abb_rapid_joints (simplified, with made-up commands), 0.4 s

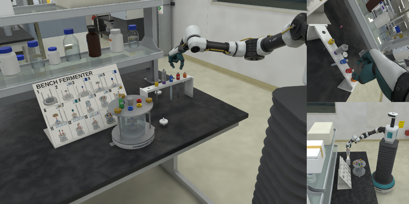R joints 9 60 95 27 -81 38, 428 -615 212, -14 -17 -97, 79 -62 0, 18, tips 16 24 124, 15 70 125, 7 43 74, -10 40 66, -22 39 60. Torso joints 448. Base. Camera 649 739 710, -5 -88 -46, -100 8 -4
MoveAbsJ [8.9,59.7,95.0,27.3,-80.8,37.5], v10, fine, tool0;
g_MoveTo 18.1;
Set_thumb [15.5,23.5,123.9];
Set_index [14.6,70.1,125.5];
Set_middle [6.7,43.1,74.2];
Set_ring [-10.1,40.3,66.0];
Set_little [-21.7,39.3,59.7];
Set_torso [448.1];
Set_base [0.0,0.0,0.0];

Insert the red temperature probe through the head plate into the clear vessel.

MoveAbsJ [6.9,60.2,92.3,26.8,-77.4,39.3], v60, fine, tool0;
g_MoveTo 17.9;
Set_thumb [15.4,23.6,123.9];
Set_index [14.5,69.7,125.4];
Set_middle [6.6,43.2,74.5];
Set_ring [-10.2,40.3,66.1];
Set_little [-21.4,39.3,59.7];
